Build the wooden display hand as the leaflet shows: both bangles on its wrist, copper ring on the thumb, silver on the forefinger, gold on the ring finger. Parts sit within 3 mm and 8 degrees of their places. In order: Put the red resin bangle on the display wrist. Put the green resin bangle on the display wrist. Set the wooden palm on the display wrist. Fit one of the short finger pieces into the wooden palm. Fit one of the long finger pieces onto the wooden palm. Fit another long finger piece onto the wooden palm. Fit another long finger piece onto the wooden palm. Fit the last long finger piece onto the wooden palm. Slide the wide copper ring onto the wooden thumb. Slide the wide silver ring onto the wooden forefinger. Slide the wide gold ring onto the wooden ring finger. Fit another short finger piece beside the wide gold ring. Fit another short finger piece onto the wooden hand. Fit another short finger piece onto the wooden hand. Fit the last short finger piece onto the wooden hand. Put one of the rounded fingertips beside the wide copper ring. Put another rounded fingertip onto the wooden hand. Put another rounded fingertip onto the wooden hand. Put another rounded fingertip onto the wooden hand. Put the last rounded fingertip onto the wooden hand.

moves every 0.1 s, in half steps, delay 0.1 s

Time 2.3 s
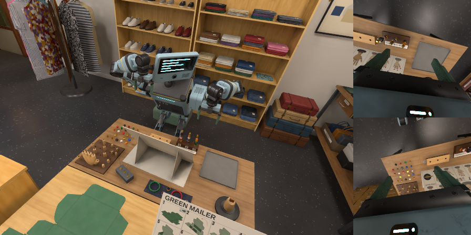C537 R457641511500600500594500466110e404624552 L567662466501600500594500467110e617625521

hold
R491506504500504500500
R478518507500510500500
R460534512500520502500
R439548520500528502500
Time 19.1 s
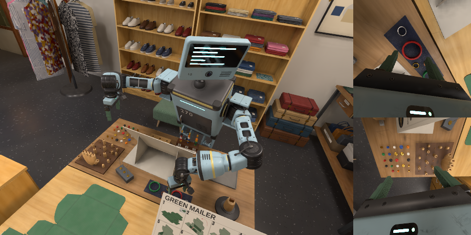C537 R420657462500600500485500401110e414636531 L523713370500600500406500465071e596632374

hold
L500520498
L500538498
L500546498
L500542498e489516501
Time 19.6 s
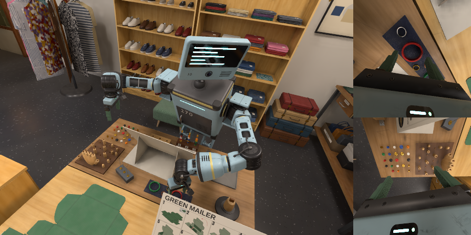C537 R420657462500600500485500401110e414636531 L523717370500600500406500465071e595635374

L500526500
L500508502
hold
hold
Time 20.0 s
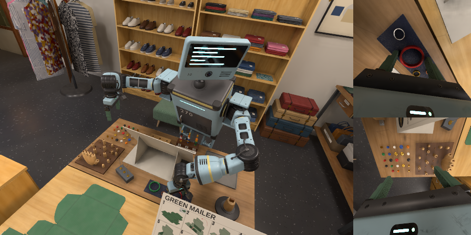C537 R420657462500600500485500401110e414636531 L523723370500600500406500465071e594637374

L500500500500498500460
L500500500500500500460
L500500500500500500460
L500500500500500500490
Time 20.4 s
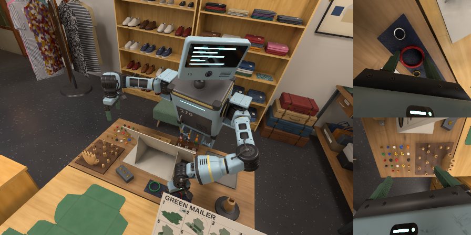C537 R420657462500600500485500401110e414636531 L523723370500600500407500464061e594637374

L500500500500500500490
L500500500500500500490
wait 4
L504478499
L513456497500498500500
L539440493500496500500
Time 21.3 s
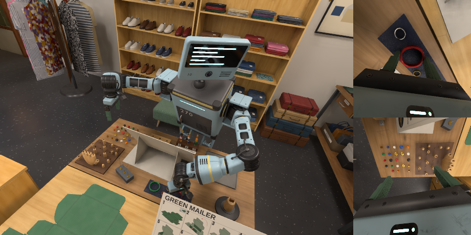C537 R420657462500600500485500401110e414636531 L523721370500600500407500464061e595636374

L567436488500494500500
L585438483500492500500e588460502
L595448483500492498500
L600456482500494498500
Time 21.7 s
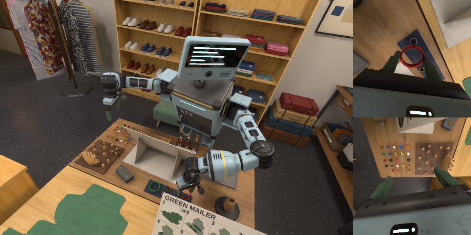C537 R420657462500600500485500401110e414636531 L536708368499600499408499460061e610629374

L601460483500494498500
L602462481500494498500
L604464481500492500500e596488535
L604466481500492500500
